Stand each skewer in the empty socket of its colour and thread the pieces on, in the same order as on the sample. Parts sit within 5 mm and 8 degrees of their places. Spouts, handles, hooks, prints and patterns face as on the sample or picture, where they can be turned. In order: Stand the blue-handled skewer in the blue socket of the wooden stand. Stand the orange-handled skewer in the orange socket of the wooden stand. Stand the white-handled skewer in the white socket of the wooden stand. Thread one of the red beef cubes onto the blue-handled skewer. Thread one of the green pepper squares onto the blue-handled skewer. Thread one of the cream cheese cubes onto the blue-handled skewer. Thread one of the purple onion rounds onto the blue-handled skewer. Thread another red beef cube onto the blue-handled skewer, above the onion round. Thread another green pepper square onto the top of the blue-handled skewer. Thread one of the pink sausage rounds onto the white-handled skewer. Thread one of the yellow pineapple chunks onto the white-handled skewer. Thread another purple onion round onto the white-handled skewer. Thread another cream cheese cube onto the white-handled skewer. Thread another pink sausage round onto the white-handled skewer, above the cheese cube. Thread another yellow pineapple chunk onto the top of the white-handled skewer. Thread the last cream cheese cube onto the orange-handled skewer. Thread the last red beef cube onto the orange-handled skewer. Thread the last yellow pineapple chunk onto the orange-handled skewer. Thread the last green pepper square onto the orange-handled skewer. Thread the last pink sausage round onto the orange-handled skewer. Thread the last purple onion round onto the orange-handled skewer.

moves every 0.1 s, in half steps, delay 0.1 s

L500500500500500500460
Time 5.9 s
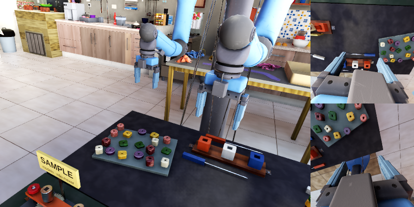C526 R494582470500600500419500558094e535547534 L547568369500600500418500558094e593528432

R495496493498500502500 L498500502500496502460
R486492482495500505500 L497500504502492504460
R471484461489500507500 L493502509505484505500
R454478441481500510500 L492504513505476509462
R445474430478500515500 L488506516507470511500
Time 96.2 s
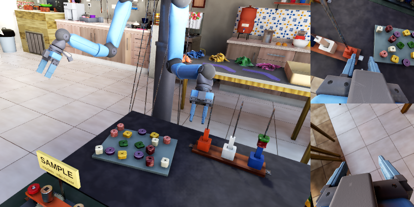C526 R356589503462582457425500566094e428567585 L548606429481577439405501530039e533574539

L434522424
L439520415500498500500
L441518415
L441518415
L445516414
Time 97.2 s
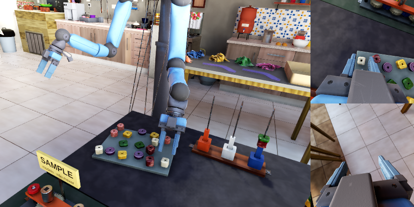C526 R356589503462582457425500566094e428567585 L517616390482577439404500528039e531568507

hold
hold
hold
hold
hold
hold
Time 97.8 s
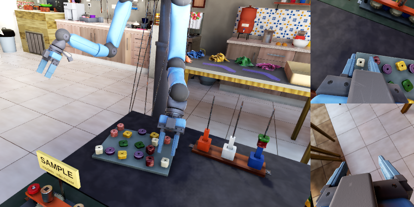C526 R356589503462582457425500566094e428567585 L517616389482577438404500528039e531567505

L502500502
hold
L500500500
hold
L500502500
L498514500
L498526500
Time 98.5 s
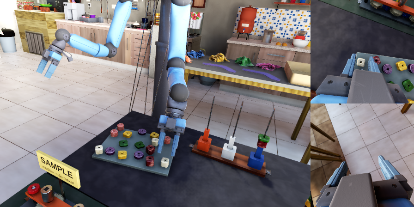C526 R356589503462582457425500566094e428567585 L517616389482577438404500528039e531567505

L498538500
L500542500
L500534500
L500522500
L500512500
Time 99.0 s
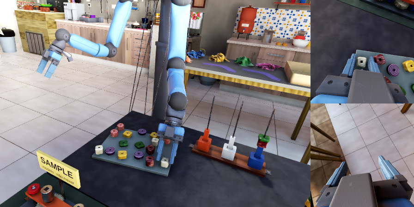C526 R356589503462582457425500566094e428567585 L517626389482577439404500528039e531567504

hold
hold
L500498502500500500486
hold
hold
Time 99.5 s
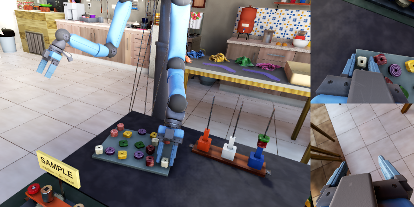C526 R356589503462582457425500566094e428567585 L517627389482577439404500528039e531566503

hold
hold
hold
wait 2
L500482500
L502462500
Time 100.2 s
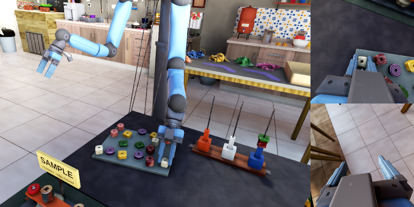C526 R356589503462582457425500566094e428567585 L517627389482577439404500528028e531566504

L510438501500502500500
L520418501
L539412503500502500500
L555418505500504500500
L567422505500504500500
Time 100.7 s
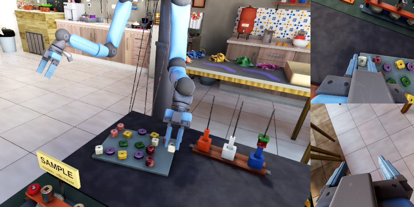C526 R356589503462582457425500566094e428567585 L523607390481577439404500529028e532567505

L571424505500504500500
L571426505500504500500
L571426505500504500500
L573426507500504500500
L571426507500504500500
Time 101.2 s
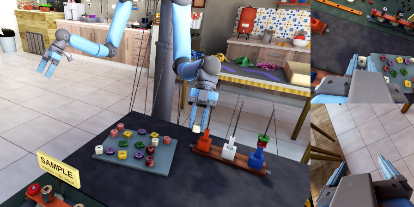C526 R356589503462582457425500566094e428567585 L542587391479577439406500533028e539566502

L571426505500504500500
L573426505500504500500
L577432506500504500500
L582440508500506500500
L590452509500506500500
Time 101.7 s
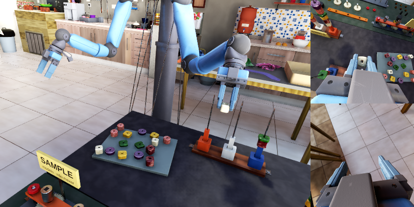C526 R356589503462582457425500566094e428567585 L563567392476577440407500537028e549560494

L596464510500506500500
L600480509500506500500
L602492509500504500500
L598500510500504500500
L592504508500504500500
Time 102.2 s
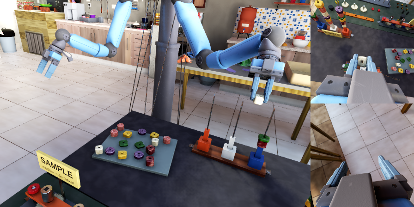C526 R356589503462582457425500566094e428567585 L590561395473576442409500542028e564551489

L571504507500504500500
L545502504
L521500503
hold
L500498500
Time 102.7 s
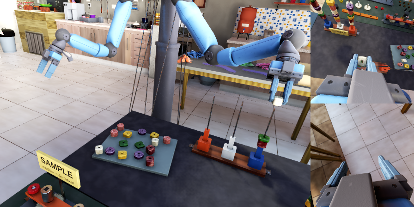C526 R356589503462582457425500566094e428567585 L604562396471576442410500545028e574545488

hold
L500502500
L500512500
L500524498
L500528498
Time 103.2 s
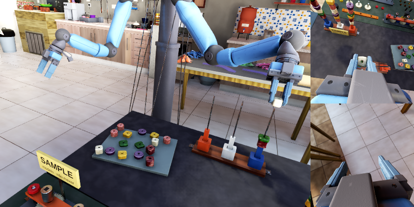C526 R356589503462582457425500566094e428567585 L604564396471577442410500544028e574545488

L500528500
L500544502
L500564502
L500584500
L500592500
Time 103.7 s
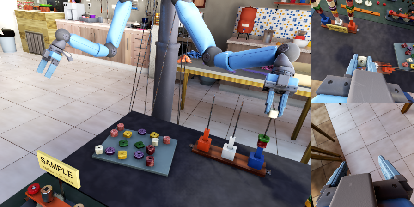C526 R356589503462582457425500566094e428567585 L604575396471576442410500544028e572548490

L500590500502500500500
L500578500
L500558500
L500540500
L500522500
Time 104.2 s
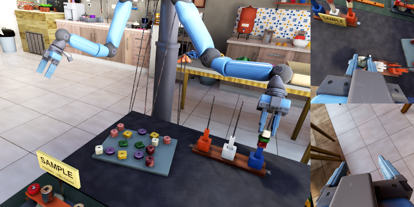C526 R356589503462582457425500566094e428567585 L604594395471576442411500545028e571550492

hold
hold
hold
L500508500502500500520
hold
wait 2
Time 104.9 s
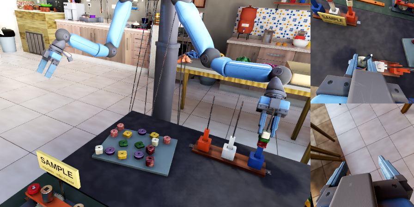C526 R356589503462582457425500566094e428567585 L604594396471576442411500545028e571550492

hold
hold
L501498504
L508494517
L516490534
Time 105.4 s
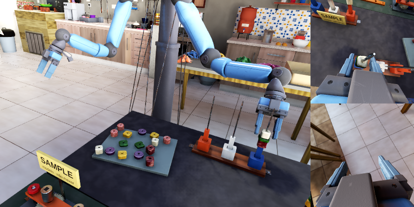C526 R356589503462582457425500566094e428567585 L604595396471577443411500545048e571550492

L520488558500502500500
L514488577500504500500
L484498579502510498500
L447508571504516498500
L419516559504520498500
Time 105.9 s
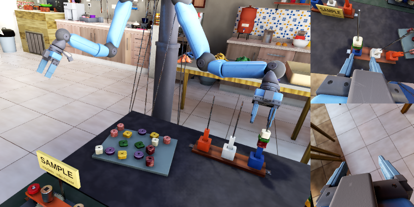C526 R356589503462582457425500566094e428567585 L604594414470578445413501549048e568557502

L404520551504522498500
L399522547504522498500
L399522549504522499500
L399522549504522499500
L399522545502522500500
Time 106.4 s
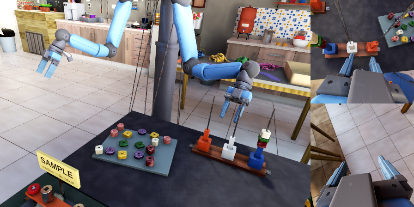C526 R356589503462582457425500566094e428567585 L579599428462580454424501565048e553568514

L395520534502522500500
L392520520502522500500
L393518500500520502500
L393518485500518502500
L396516473500516502500
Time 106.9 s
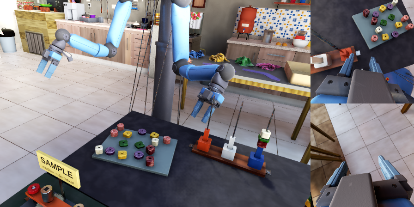C526 R356589503462582457425500566094e428567585 L550604434454581463438501579048e541572524

L399514465500514502500
L400512462500514502500
L398512461500514502500
L398512461498514502500
L398512461498514502500
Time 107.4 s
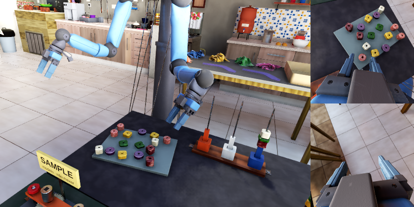C526 R356589503462582457425500566094e428567585 L521609425448581471450499587048e537572521

L400514460498514502500
L400512460498514502500
L398512461499514504500
L398512461499514504500
L400512460498514502500
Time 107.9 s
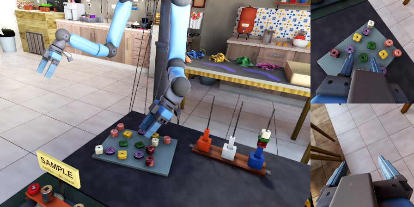C526 R356589503462582457425500566094e428567585 L493613415443579478463499593048e531569509

L400510460498514502500
L400510460499514504500
L409510463497512504500
L430508471496510502500
L453504480498506502500
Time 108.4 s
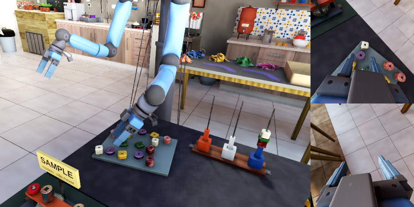C526 R356589503462582457425500566094e428567585 L466616406438577484475500597048e522560493

L478500489
hold
hold
hold
hold
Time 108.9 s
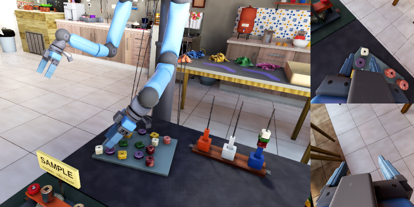C526 R356589503462582457425500566094e428567585 L462617404438577485477500597048e519557489

L500512500
L500528500
L500538500
L500540502
L502534502
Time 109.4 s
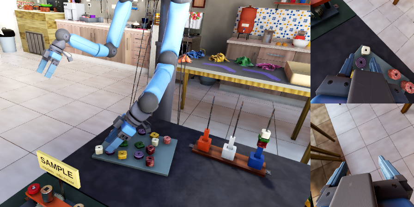C526 R356589503462582457425500566094e428567585 L462623404437577485477500597048e518556487

L502524500
L500510500
hold
hold
L500500500500502500484
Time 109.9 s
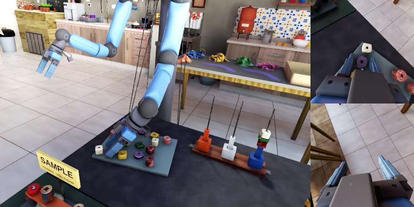C526 R356589503462582457425500566094e428567585 L462627404438577485477500597048e518554485

hold
hold
hold
hold
hold
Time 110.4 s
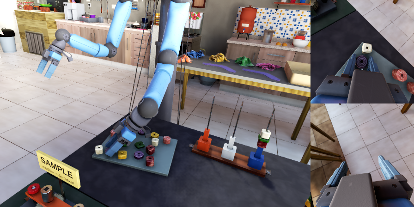C526 R356589503462582457425500566094e428567585 L462627404437577485477500597036e518554485

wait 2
L500500500500500500496
L500496500500500500507
L500482500
L504462499
L516436502500496500500
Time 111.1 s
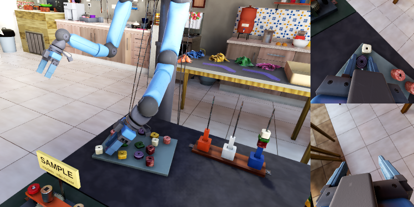C526 R356589503462582457425500566094e428567585 L462625404437577485477500597035e518554485

L534418502500494498500
L561422502502490498500
L583436501504486498500
L597448502504484498500
L601452501502484498500
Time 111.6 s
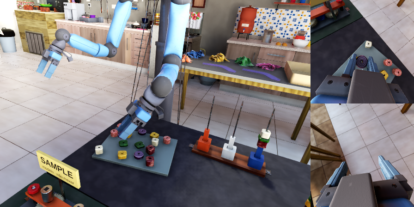C526 R356589503462582457425500566094e428567585 L477606404441578480468500595035e524561494

L601452501502484498500
L599452501501484496500
L599452501501484496500
L599452503502482498500
L601452501502482498500
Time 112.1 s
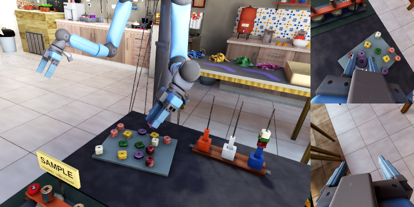C526 R356589503462582457425500566094e428567585 L505593404447580472454500589035e533564498

L601452501500484498500
L599450501500484500500
L599452501500482500500
L599452501500482498500
L599450501500482498500
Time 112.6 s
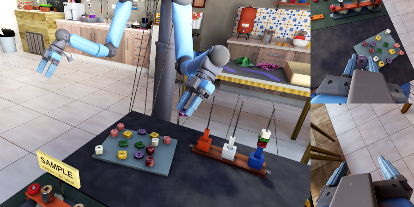C526 R356589503462582457425500566094e428567585 L532580404453580464439500580035e542563497

L599450501500482500500
L599452501500484500500
L601452499498484500500
L600454497498482500500
L604462495498480500500
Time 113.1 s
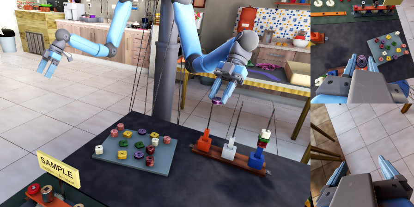C526 R356589503462582457425500566094e428567585 L560566404459580456427501569035e553559493

L606472490498480500500
L607484484498480502500
L608492478496480502500
L606500476496480502500
L598504475496480502500
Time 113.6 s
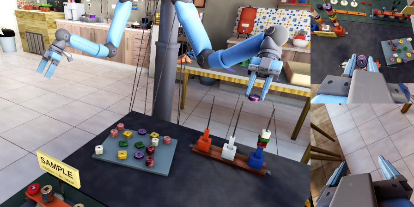C526 R356589503462582457425500566094e428567585 L589561399466578447416500554035e566551490

L576504480496484501500
L549502488496490501500
L523500493498494500500
hold
hold
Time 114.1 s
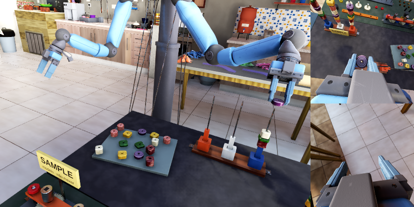C526 R356589503462582457425500566094e428567585 L604562395471576442411500545035e574545488

hold
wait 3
L498498502
hold
hold
L500500500
